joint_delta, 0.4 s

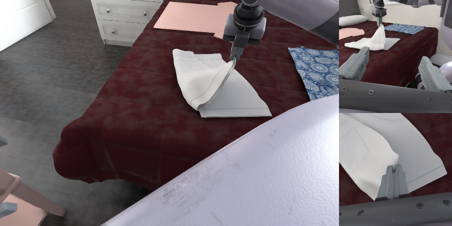R joints 67 75 -56 101 68 -97 -109, 447 -494 165, 20 -26 -94, -78 -63 1, 4. L joints 15 37 -11 120 118 -70 110, 348 104 218, -5 -100 -7, -96 7 -26, 94. Torso joints 86. Camera 125 -43 468, 56 -36 -75, -54 -84 0

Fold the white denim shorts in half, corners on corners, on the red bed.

R414645475557529588617496
